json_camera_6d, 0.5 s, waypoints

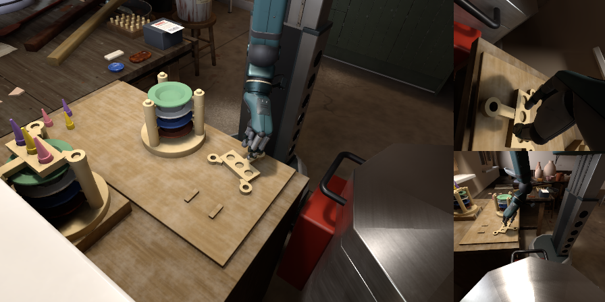R 53 -4 749, -35 72 60, 23 69 -69, 17, tips 15 24 124, 16 68 125, 6 43 74. Camera 1294, 5 -72 -70
{"arm": {"position": [0.053, -0.004, 0.749], "rotation": [0.907, 0.105, 0.407, 0.230, 0.687, -0.690], "gripper": 0.017, "thumb": [0.015, 0.024, 0.124], "index": [0.016, 0.068, 0.125], "middle": [0.006, 0.043, 0.074]}}

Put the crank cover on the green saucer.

{"arm": {"position": [0.070, -0.007, 0.756], "rotation": [0.590, 0.170, 0.790, 0.581, 0.590, -0.561], "gripper": 0.019, "thumb": [0.015, 0.023, 0.124], "index": [0.015, 0.070, 0.125], "middle": [0.006, 0.043, 0.074]}}
